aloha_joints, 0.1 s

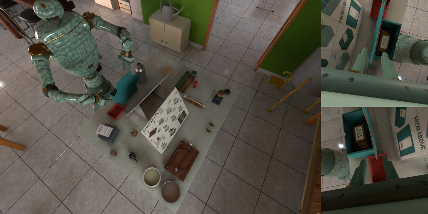R joints 72 33 -56 63 129 -100 -38, 588 -176 216, 0 62 -79, 100 2 1, 36. L joints 85 14 -55 64 122 -122 -1, 586 67 317, 2 -35 -94, -100 -3 -1, 32. Torso joints 369. Base. Camera 1301 -421 1156, -32 38 -87, 81 58 -4
[1.490, 0.252, -0.965, 1.112, 2.130, -2.131, -0.020, 0.29, 1.256, 0.576, -0.986, 1.107, 2.255, -1.741, -0.659, 0.33, 0.369, 0.000, 0.000, 0.000]

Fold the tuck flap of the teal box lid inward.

[1.467, 0.254, -0.964, 1.125, 2.107, -2.112, -0.030, 0.18, 1.256, 0.575, -0.986, 1.108, 2.254, -1.741, -0.659, 0.33, 0.369, 0.000, 0.000, 0.000]
